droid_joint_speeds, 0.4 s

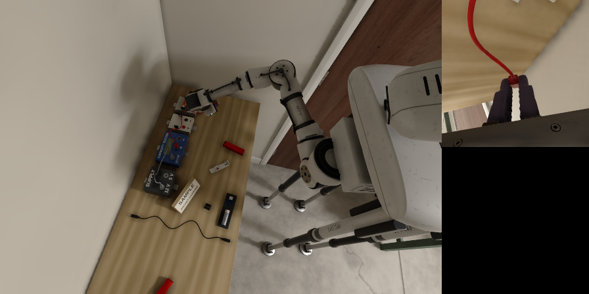R joints 75 106 -119 93 78 -95 -9, 593 -431 89, -41 -55 -73, 50 -80 32, 11. Torso joints 654. Base. Camera 623 292 1036, -6 -45 -89, -100 -3 8

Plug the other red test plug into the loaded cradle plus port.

[0.37, 0.13, 0.30, 0.46, -0.42, 0.51, 0.98, 1.00, 0.000, 0.000, 0.000, 0.000]
